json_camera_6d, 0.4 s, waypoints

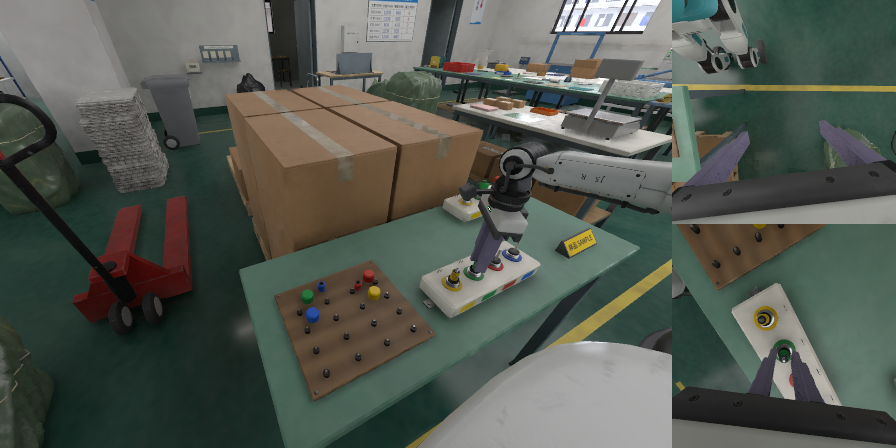R 348 93 635, 0 81 59, 18 -58 79, 27. L -479 200 147, 0 81 59, -82 34 -46, 128. Base. Camera 528, 0 -81 -59
{"right": {"position": [0.348, 0.093, 0.635], "rotation": [-0.984, -0.105, 0.145, 0.179, -0.580, 0.795], "gripper": 0.027}, "left": {"position": [-0.479, 0.200, 0.147], "rotation": [0.576, 0.484, -0.659, -0.818, 0.341, -0.464], "gripper": 0.128}, "base": [0.000, 0.000, 0.000]}

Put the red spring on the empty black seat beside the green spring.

{"right": {"position": [0.349, 0.082, 0.628], "rotation": [-0.984, -0.105, 0.144, 0.179, -0.582, 0.793], "gripper": 0.025}, "left": {"position": [-0.479, 0.200, 0.146], "rotation": [0.576, 0.484, -0.659, -0.818, 0.341, -0.464], "gripper": 0.128}, "base": [0.000, 0.000, 0.000]}
